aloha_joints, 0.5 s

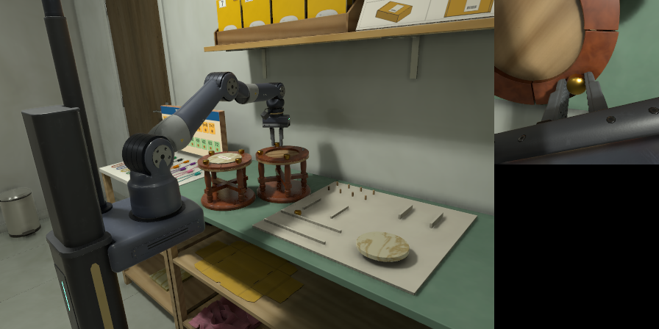R joints -9 71 24 0 86 163, 719 107 198, 0 0 -100, -44 90 0, 24. Torso joints 574. Base. Camera -380 -884 583, 64 70 -31, 72 -69 -7
[-0.160, 1.233, 0.417, -0.001, 1.494, 2.842, 0.22, 0.574, 0.000, 0.000, 0.000]

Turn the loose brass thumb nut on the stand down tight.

[-0.160, 1.233, 0.418, -0.003, 1.491, 2.953, 0.32, 0.574, 0.000, 0.000, 0.000]
